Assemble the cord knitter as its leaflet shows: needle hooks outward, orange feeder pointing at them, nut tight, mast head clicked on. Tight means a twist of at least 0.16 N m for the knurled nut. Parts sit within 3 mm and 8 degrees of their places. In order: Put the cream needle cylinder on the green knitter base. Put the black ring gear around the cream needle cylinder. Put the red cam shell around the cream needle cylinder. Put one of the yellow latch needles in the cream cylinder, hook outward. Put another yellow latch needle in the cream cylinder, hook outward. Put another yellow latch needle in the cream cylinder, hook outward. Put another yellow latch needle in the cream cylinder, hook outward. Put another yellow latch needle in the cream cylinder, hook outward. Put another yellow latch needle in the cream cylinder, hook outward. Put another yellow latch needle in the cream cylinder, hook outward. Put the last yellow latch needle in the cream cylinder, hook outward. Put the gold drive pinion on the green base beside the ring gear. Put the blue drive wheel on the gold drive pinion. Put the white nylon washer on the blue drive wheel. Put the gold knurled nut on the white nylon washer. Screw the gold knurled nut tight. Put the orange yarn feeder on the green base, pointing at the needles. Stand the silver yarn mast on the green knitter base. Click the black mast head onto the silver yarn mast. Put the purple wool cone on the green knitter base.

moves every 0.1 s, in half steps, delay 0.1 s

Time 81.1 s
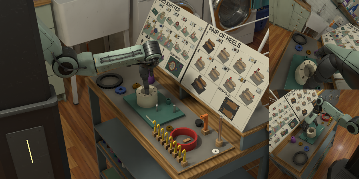C534 R499766653501600500490500600115t519489648i527624649m505623650r484624645e423708605

R490500528 B485500500
R490500528 B486500500
R491500525 B487500501
R492500524 B487500501
R492500524 B487500500
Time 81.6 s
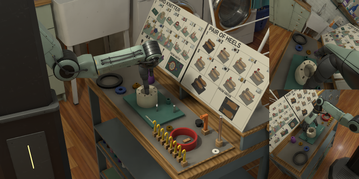C534 R499766653501600500490500600115t519489648i527624649m505623650r484624645e424709600

R493500522 B488500500
R492500520 B489500500
R492500520 B490500500
R494500519 B491500500
R495500516 B492500500
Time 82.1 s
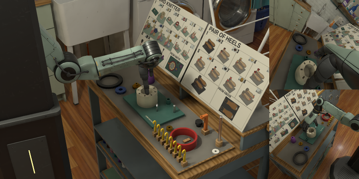C534 R499766653500600500490500600115t519489648i527624649m505623650r484624645e425709597

R496500514 B492500500
R495500512 B493500500
R495498512 B494500500
R497500511 B495500500
R497500508 B496500500
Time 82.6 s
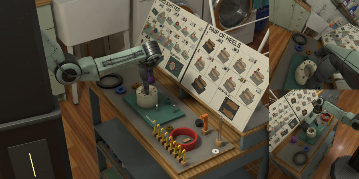C534 R499766653500600500490500600115t519489648i527624649m505623650r484624645e425709595

R498500505 B497500500
B498500500
R499500503
hold
R497500504 B499500498
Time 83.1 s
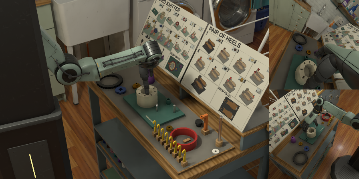C534 R499766653500600500490500600115t519489648i527624649m505623650r484624645e426709594

B499500495
R496500502 B500500493
R494498506 B501500490
R490500512500498500500 B500500488
R488500515500496500500 B500500486
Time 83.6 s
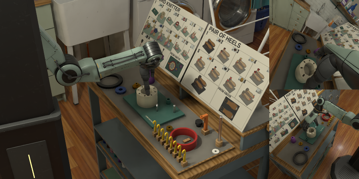C534 R500766651501600500492500600115t519489648i527624649m505623650r484624645e426709593

R487500518500494500500 B500500484
R483498520500494500500 B500500482
R481498524501494502500 B500500481
R478500527501494502500 B500500480
R477500530500494500500 B500500479
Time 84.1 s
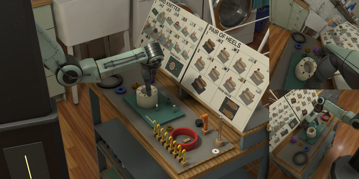C534 R502766649500600500494500600115t519489648i527624649m505623650r484624645e427710593

R476500531500492500500 B500500478
R474500532500492500500 B500500477
R472500533500492500500 B500500477
R472500533500492500500 B500500477
R471500536500490500500 B500500477
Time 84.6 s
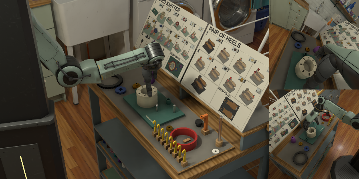C534 R502766648500600500495500600115t519489648i527624649m505623650r484624645e427711592

R471500536503490501500 B500500478
R473500535503492501500 B500500479
R473500535500492500500 B500500480
R475498534500492500500 B500500482
R476500531500492500500 B500500483
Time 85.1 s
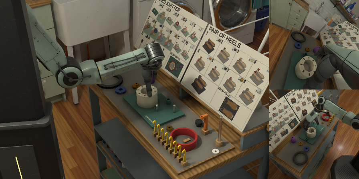C534 R502766649500600500494500600115t519489648i527624649m505623650r484624645e427711592

R477500530500492500500 B500500485
R480500526500494500500 B500500487
R481500524501494502500 B500500489
R483500520501494502500 B500500491
R486500516500496500500 B500500494
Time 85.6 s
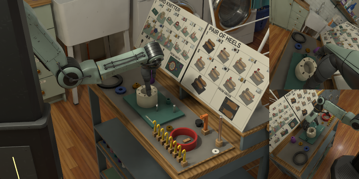C534 R501766650500600500493500600115t519489648i527624649m505623650r484624645e427712592

R489500513 B500500497
R490500512500498500500
R493500508
R496500505502498499500
R497500504
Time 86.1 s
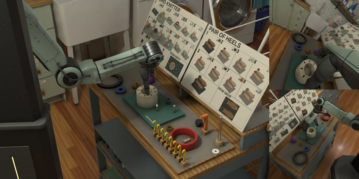C534 R499766652500600500491500600115t519489648i527624649m505623650r484624645e426712593

hold
hold
R483500520500502500500t500501500i500499500r500499500
R463500542500506500500t500498499i500502499m500503499r500503500
R443500564500510500500t500494497i500506497m500507497r500507498
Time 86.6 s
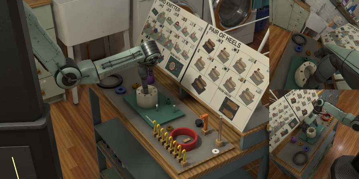C534 R495766657500600501493499600115t519489648i527623649m505624650r484624645e423713594

R429500580501512502500t500490495i500510495m500509495r500510496
R421502587503512501500t500489494i500511494m500511494r500508495
R422506589503512501500t500491495i500509495m500508495r500508494
R422514589503514501500r500505496
R422522589503514501500
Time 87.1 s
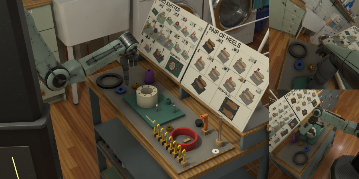C534 R474768680500600501506499600115t520476641i527637642m505637643r484637638e410717597

R423534586503512501500
R428544581503510501500
R433556574503510501500
R443562564503510501500
R463558542
